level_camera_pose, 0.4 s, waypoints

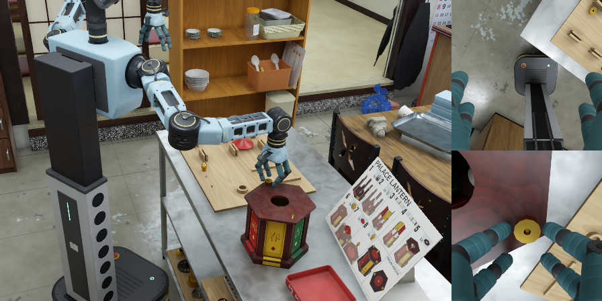R 198 916 1355, 0 100 0, -78 0 63, 30, tips 19 -23 131, 19 24 131, -19 23 131, -19 -23 131. L -267 684 1991, 0 100 0, 82 0 -57, 112, tips 19 66 131, 19 -66 131, -19 -66 131, -19 66 131. Base. Camera 1126, 2 52 86, 100 -5 0
R549729589500600500422500563030t500500500i500500500m500500500r500500500 L433671748500600500582500443112t500500500i500500500m500500500r500500500 B500500500

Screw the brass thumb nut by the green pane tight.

R545729589500600500408500461030m500499500r500501500
